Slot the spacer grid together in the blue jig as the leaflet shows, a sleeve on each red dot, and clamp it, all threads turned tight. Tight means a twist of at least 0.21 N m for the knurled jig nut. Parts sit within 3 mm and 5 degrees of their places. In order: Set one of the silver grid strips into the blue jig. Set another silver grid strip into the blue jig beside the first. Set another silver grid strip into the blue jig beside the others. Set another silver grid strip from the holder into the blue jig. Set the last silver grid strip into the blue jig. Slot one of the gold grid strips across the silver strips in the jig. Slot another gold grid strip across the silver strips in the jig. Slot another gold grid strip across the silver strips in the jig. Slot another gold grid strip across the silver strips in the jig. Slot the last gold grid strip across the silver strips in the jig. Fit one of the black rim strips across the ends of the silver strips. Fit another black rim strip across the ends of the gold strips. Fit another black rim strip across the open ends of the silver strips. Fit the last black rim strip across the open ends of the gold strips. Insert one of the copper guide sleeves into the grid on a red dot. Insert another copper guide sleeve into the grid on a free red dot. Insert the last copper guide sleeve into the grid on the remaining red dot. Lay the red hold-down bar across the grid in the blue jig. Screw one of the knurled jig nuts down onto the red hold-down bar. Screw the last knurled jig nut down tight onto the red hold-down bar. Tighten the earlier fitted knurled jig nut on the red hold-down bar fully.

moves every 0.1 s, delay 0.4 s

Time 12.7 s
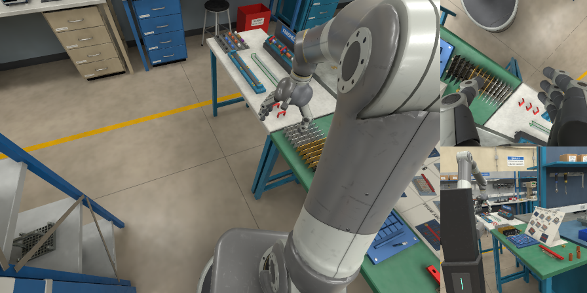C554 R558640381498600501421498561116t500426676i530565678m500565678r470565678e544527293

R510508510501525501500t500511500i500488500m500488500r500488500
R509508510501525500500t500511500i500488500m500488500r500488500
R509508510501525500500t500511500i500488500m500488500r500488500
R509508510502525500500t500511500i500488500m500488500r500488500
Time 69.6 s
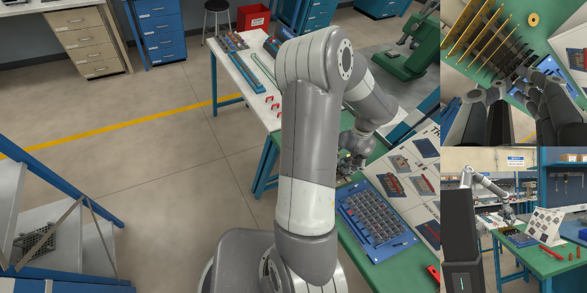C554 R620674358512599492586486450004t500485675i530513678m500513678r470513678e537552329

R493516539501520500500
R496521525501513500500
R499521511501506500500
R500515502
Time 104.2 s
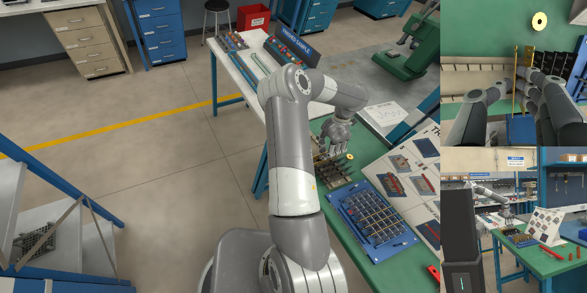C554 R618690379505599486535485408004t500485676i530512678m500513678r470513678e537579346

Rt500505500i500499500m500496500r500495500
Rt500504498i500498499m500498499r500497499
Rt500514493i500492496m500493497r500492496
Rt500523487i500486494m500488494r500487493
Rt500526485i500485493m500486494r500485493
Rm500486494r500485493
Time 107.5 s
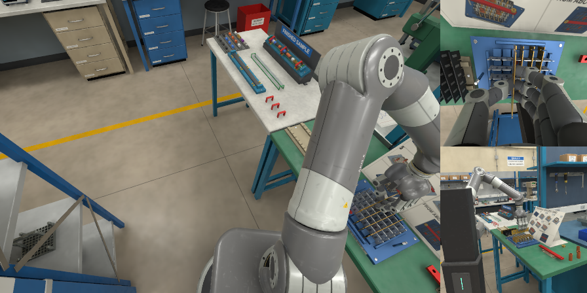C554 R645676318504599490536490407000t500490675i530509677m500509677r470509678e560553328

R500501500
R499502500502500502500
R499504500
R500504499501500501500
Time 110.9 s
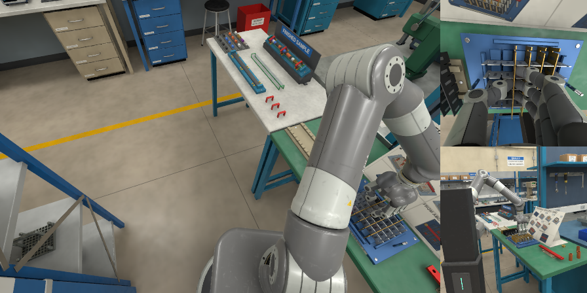C554 R645688318502600492536492407000t500488675i530511678m500511677r470511677e566558330

R487479531498500499500
R481492543t500498501i500501500m500501500
R478499551498500499500
R477500553498500499500
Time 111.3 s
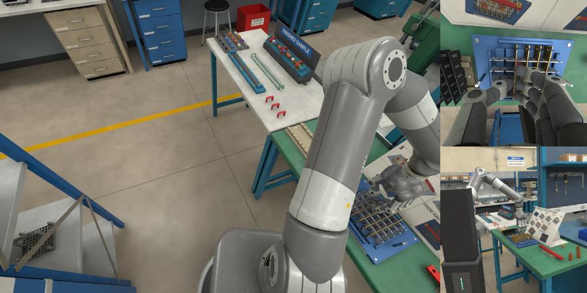C554 R644677320502600493536492407002t500487675i530512678m500512678r470512678e562554328

R477500553498500499500r500501500
R477501552498500500500
R477501552498500500500
R479502550499500499500
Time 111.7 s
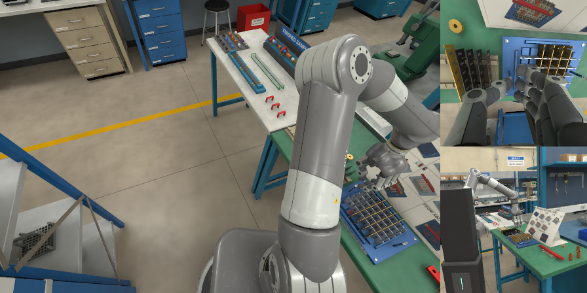C554 R635673339504599490535489407004t500485676i530513678m500513678r470512678e550555331

R483511540e487521513
R487520528500500500500e493523513
R494522516e498517509
R498518505500499500500e501510506
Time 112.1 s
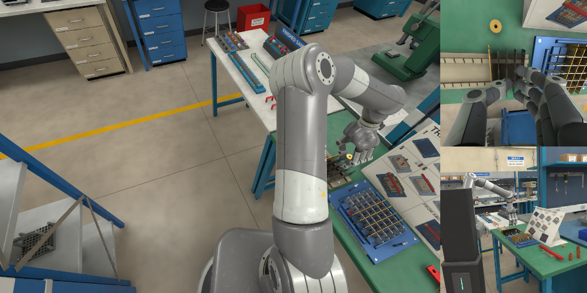C554 R625674362505599486535485408004t500485676i530513678m500513678r470513678e540562337

R500510500
R500504499
hold
hold
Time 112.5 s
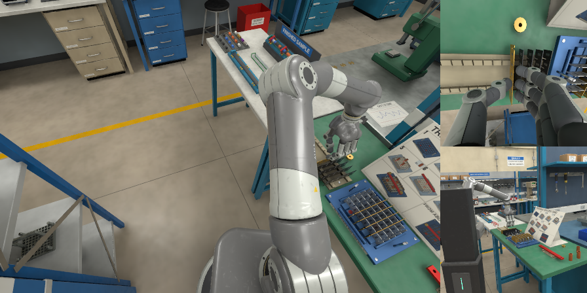C554 R620681373505599485535484408004t500485676i530513678m500513678r470513678e536571342

hold
R501505500
R501511500500501501500
R500512500
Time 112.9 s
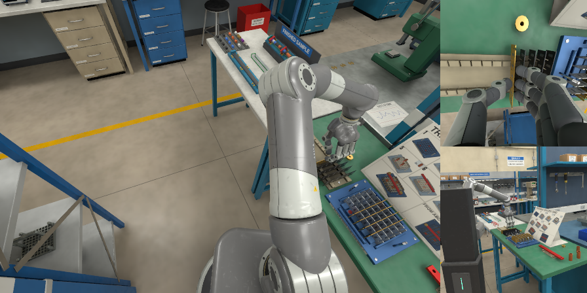C554 R620683373505599485536484408004t500485676i530513678m500513678r470513678e536573343

R500510500500500500500
R500507500
R500506501
R500505501
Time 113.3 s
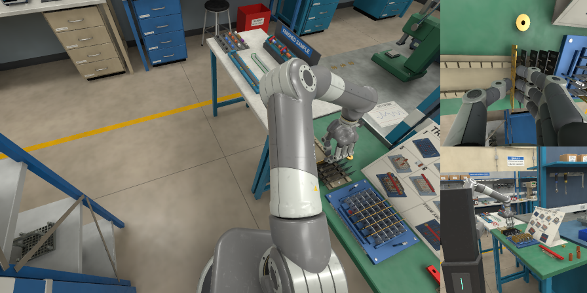C554 R620686373504599485535485408004t500485676i530513678m500513678r470513678e537574344

R499504501
hold
hold
Ri500501501
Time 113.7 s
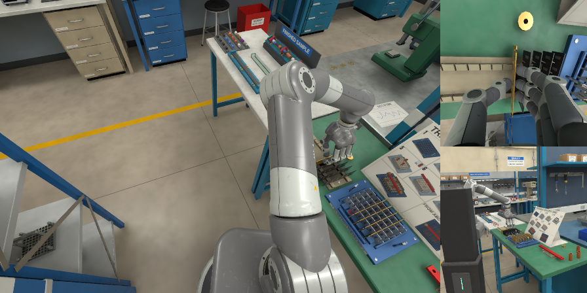C554 R620690374505599485535485408004t500485676i530513678m500513678r470513678e538576345

hold
Rt500504501i500497501m500497501r500497501
Rt500505500i500496500m500496500r500496500
Rt500505500i500495500m500496500r500495500
Rt500503499i500498499m500499499r500498499
Rt500512494i500494497m500494497r500494497
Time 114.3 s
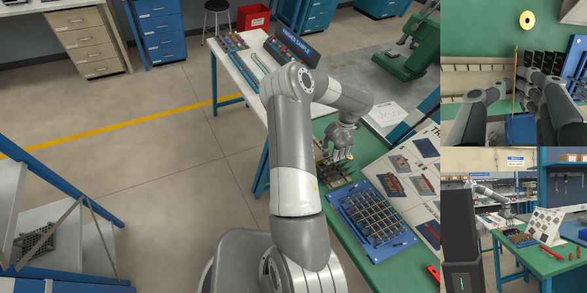C554 R620690374505599485535485408004t500485676i530512678m500513678r470513678e538577345

Rt500521488i500489494m500489495r500489495
Rt500526485i500486494m500486494r500486494
Ri500486494
Rr500486494
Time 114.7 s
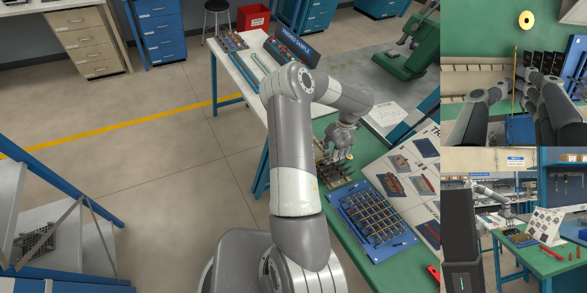C554 R620690374505599485535485408000t500488676i530510679m500510678r470510678e538577345

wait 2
R500496500
R500491500
R500485499
R501480499
R501475499
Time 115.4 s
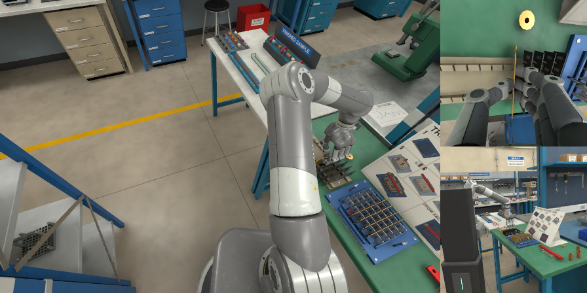C554 R620690374505599485535484408000t500490675i530509677m500509677r470509677e538577345

R501470498
R505467488
R510469476
R516480464501500501500
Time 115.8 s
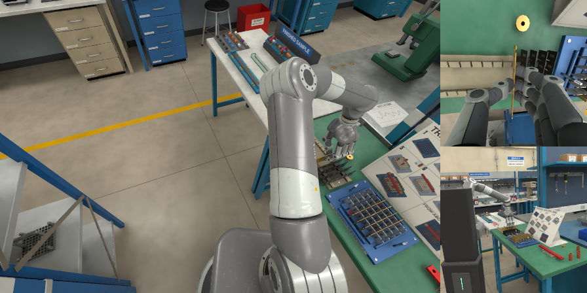C554 R620683373505599485535485408000t500490675i530509677m500509677r470509677e537573344

R521492454
R523499449501500500500
R524500446502500500500
R524500445
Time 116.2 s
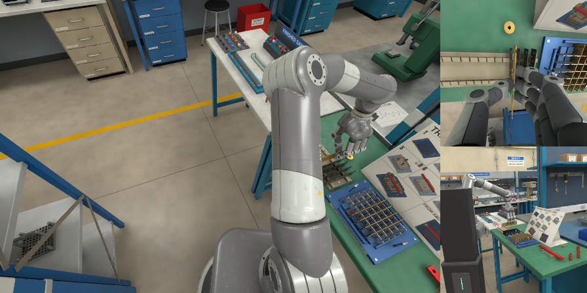C554 R624670366505599486535485408000t500490675i530509677m500509677r470509677e537564338

R523501447501500500500
R520506455501500500500
R516511464
R509515479500500500500
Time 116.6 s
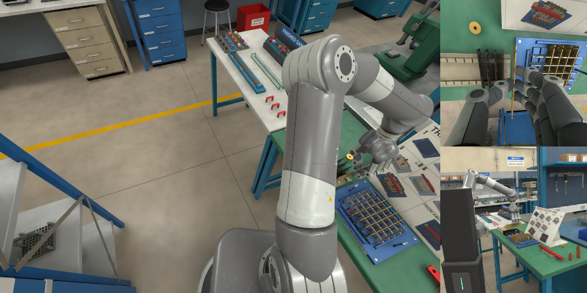C554 R634669343504599489535488407000t500490675i530509677m500509677r470509677e544556332

R504516492
R500511498
R500504500
hold
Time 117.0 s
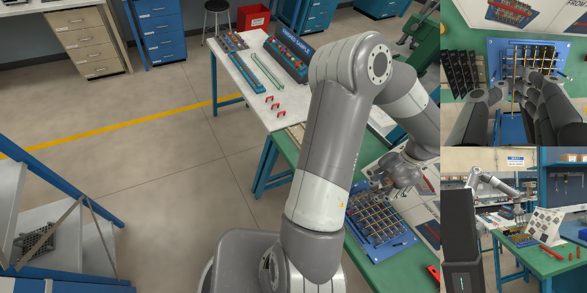C554 R642673325504599491535490407000t500490675i530509677m500509677r470509677e554552328

R500500500
hold
hold
hold
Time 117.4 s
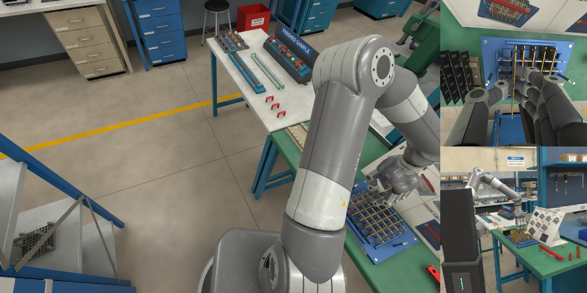C554 R643677324504599490536490407000t500490675i530509677m500509677r470509677e557554329

R499501500501500500500
R499502500
R500503500501500500500
R500505500
R500506500
R500505500
R500504500
